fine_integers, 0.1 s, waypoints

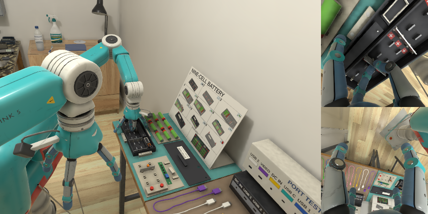R 345 -238 330, 0 0 -100, 0 100 0, 126, tips 0 -73 123, 72 0 123, 0 72 123, -72 0 123. L 364 307 26, 0 0 -100, 45 -89 0, 0, tips 0 6 124, 75 0 122, 0 -8 123, -81 0 120. Base. Camera 484 -544 699, 1 85 -53, 99 6 11
34450,-23833,32953,1,-31401,3,12610,0,-7256,12321,7238,0,12328,0,7238,12328,-7239,0,12327,36438,30668,2605,-30555,-7289,31,22,0,596,12366,7549,0,12206,0,-766,12316,-8096,0,12005,0,0,0

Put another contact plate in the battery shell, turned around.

34507,-23788,32941,2,-31408,3,12610,0,-7253,12323,7235,0,12329,0,7235,12329,-7235,0,12329,36529,30669,3355,-30558,-7295,24,776,0,1046,12315,7794,0,12110,0,-1218,12263,-8197,0,11904,0,-1,2
